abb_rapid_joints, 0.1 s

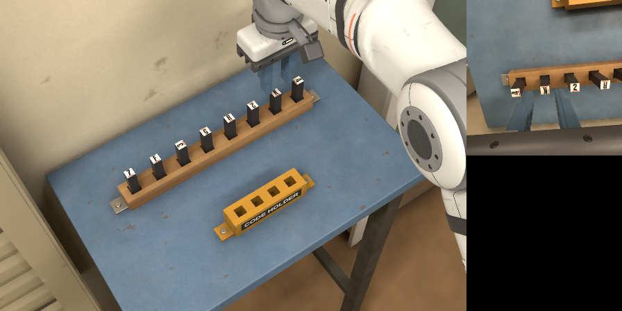R joints -8 44 69 0 67 -9, 712 90 101, 0 0 -100, -30 96 0, 28. Torso joints 482. Camera 116 293 854, 53 -11 -84, -26 -96 -4
MoveAbsJ [-7.9,43.8,69.4,0.0,67.1,-9.3], vmax, fine, tool0;
g_MoveTo 28.1;
Set_torso [481.8];

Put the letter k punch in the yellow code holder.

MoveAbsJ [-7.9,43.8,69.4,0.0,66.9,-9.3], vmax, fine, tool0;
